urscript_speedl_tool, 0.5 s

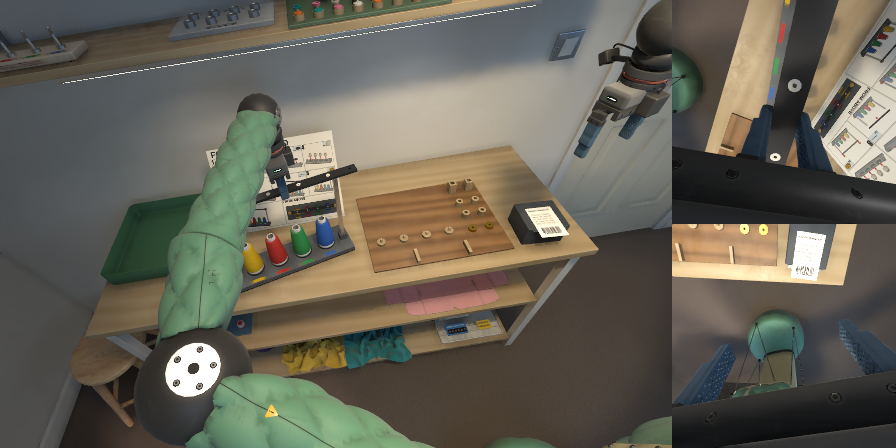R 497 431 552, 0 100 0, 92 0 40, 110. L -192 541 603, 0 100 0, -33 0 94, 25. Base. Camera 855, -8 75 66, 99 11 0

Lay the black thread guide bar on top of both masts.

speedl(in_tool([0.000, 0.000, 0.000, 0.00, 0.00, 0.00]), a=5) # right
rq_move(0) # right
speedl(in_tool([0.065, 0.040, 0.018, 0.01, -0.01, -0.05]), a=5) # left
rq_move(255) # left
set_base([0.000, 0.000, 0.000])
